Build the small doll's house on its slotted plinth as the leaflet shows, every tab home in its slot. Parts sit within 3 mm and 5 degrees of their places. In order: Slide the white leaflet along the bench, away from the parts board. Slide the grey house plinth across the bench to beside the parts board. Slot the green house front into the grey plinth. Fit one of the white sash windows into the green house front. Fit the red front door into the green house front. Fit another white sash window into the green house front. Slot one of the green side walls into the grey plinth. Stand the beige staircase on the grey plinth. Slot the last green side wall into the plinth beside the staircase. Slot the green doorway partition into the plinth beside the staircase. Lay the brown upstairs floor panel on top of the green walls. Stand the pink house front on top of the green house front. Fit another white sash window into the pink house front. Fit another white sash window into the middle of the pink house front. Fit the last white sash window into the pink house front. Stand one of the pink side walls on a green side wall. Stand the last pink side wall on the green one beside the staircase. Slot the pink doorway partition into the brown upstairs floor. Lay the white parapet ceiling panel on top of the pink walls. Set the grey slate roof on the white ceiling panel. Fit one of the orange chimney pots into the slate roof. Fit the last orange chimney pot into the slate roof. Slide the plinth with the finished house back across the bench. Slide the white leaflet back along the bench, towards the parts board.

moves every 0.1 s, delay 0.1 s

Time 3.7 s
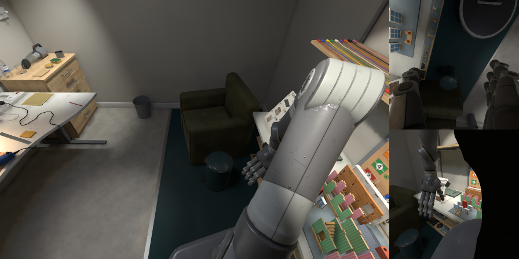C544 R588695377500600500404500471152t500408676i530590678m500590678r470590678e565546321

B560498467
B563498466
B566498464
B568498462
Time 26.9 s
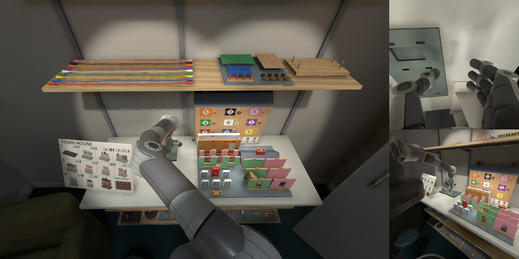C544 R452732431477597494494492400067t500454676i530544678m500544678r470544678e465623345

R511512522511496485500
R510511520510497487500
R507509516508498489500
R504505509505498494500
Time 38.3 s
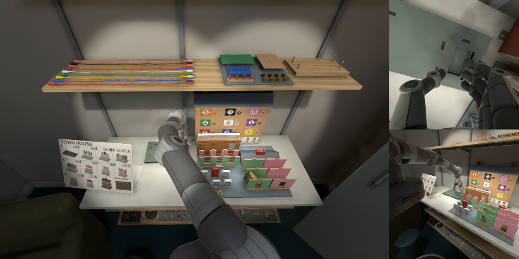C544 R478737451500600503589498545038t500468676i530530678m500529678r470530678e482628358

R500499500500457499500
R501500499500457499500
R501500500500458499500
R499499500500461499500
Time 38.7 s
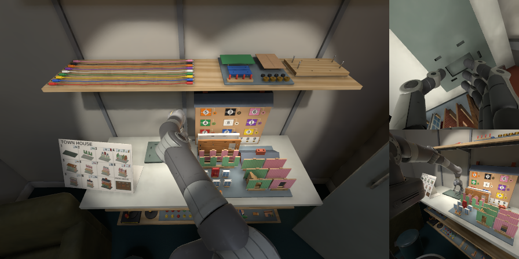C544 R478737451500600504542497591038t500468676i530529678m500529678r470530678e484625360

R500500500500466498500
R501500500500474499500
R500500500500481499500
R500500500500490499500
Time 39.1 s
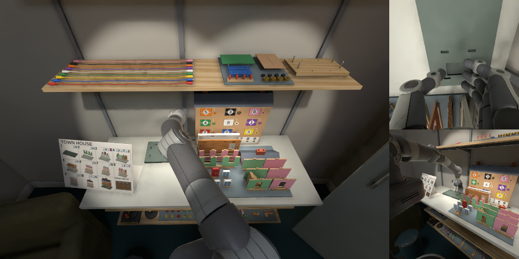C544 R478737451500600504503496600038t500468676i530530678m500529678r470530678e486624360

R500500500500497500500
hold
hold
hold
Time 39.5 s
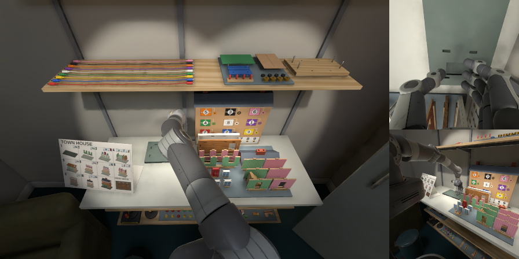C544 R478737451500600504497496600038t500468676i530530678m500529678r470530678e486624361

R500499500e497502498
Re495502498
Re497502498
Re498503499
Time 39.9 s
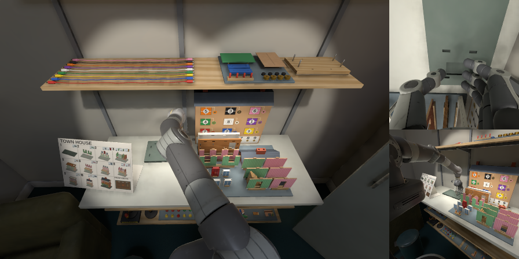C544 R478734451500600504497496600038t500468676i530530678m500529678r470530678e485622360

Re498504499
Re497504498
R500498500e497504498
Re498505498
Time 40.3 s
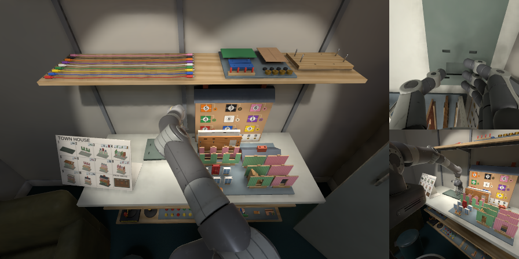C544 R478728451500600504498496600038t500468676i530529678m500529678r470530678e484617359

Re498506498
Re498507497
Re499507497
R500500500e499508498
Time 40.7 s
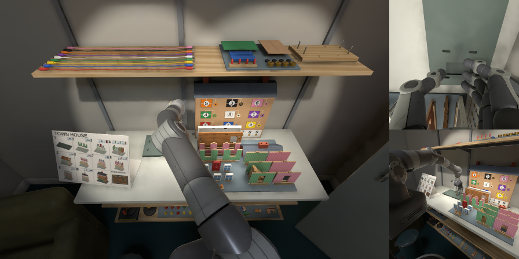C544 R478717451500600504498496600038t500468676i530530678m500529678r470530678e483609358

Re499508498
Re499507498
Re500507498
R500500500
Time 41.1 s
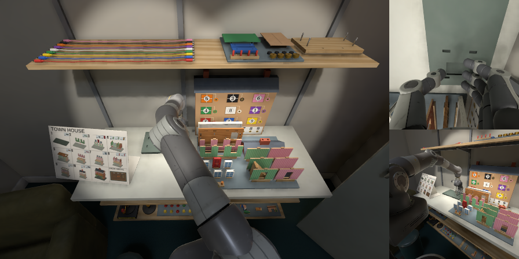C544 R478709451500600504498496600038t500468676i530530678m500529678r470530678e482605357

Re500505499
R500501500
hold
hold
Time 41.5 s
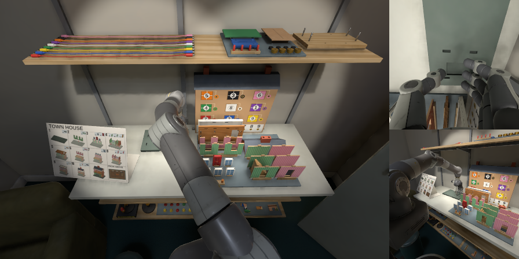C544 R478707451500600504498496600038t500468676i530530678m500529678r470530678e482603356

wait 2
R500500500
Rt500489502i500511502m500512502r500511502
Rt500461503i500539502m500536503r500536503
Rt500435494i500567493m500567493r500569493
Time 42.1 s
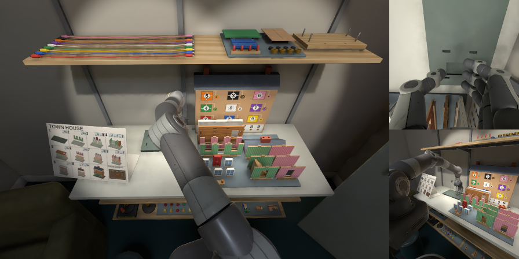C544 R478707451500600504498496600041t500467677i530531679m500531679r470531678e482603356

Rt500432484i500571483m500571483r500567486
Rt500446479i500552480m500553480r500553480
Rt500466482i500529484m500529484r500529484
Rt500482488m500513492
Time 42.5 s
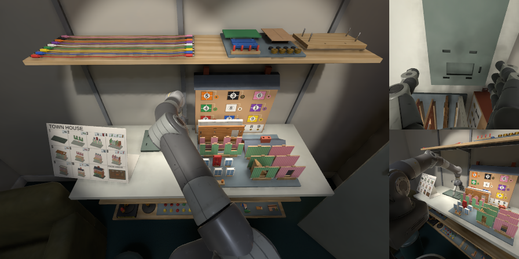C544 R478707451500600504498496600152t500399669i530606668m500606668r470604669e482603356

Rt500491493
hold
hold
hold
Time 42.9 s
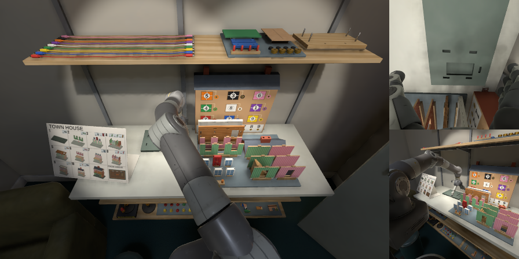C544 R478707451500600504498496600152t500382657i530618660m500619660r470618660e482603356

hold
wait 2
R500504503t500505505i500494503m500494503r500495503
R500508506499500500500
R501510508t500506505i500494503r500495502
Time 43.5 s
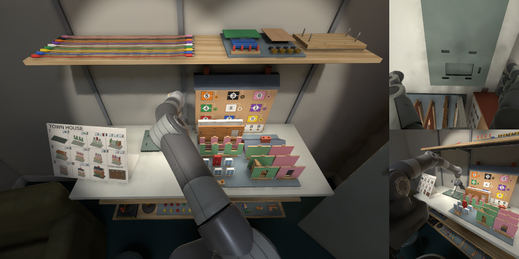C544 R478709453500600503498497600152t500383659i530614663m500614663r470615662e484606358

R501509508t500506505i500495503m500495503r500496502
R500508506499500500500r500496503
R500507506t500503502i500499501m500499500r500500501
R500505504t500508505i500495503m500496502r500496502
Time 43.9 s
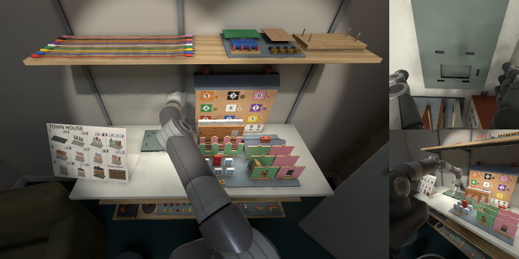C544 R478712456501600501498499600152t500388663i530609665m500610665r470611665e488613361

Rt500501500i500499501m500499501r500498501
Rm500499501
hold
R500501500t500498499
R500506500
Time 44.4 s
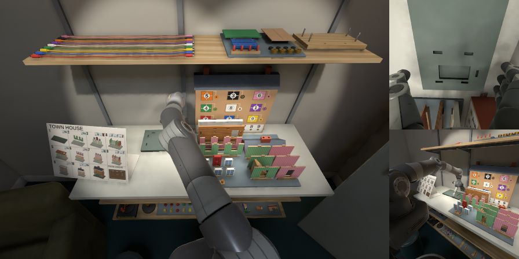C544 R478713456500600502498498600152t500390664i530608666m500609666r470609666e488614361

R500511500500500501500
R500514501499500501500
R500512501
R500508500
